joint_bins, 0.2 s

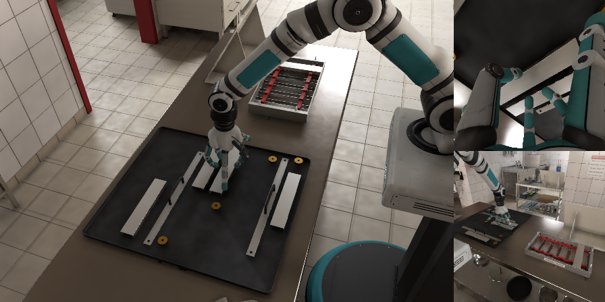R joints -9 41 97 0 42 10, 616 93 44, 0 0 -100, 100 0 0, 50, tips 0 -33 146, 111 -36 131, 19 27 147, -20 26 147, -113 -37 129. Torso joints 742. Base. Camera 278 907 933, 27 -67 -69, -94 -34 -4

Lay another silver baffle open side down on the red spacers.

128 132 127 128 125 128 80 128 128 128 128 128 128 128 128 128 128 128 128 128 128 128 128 128 128 128
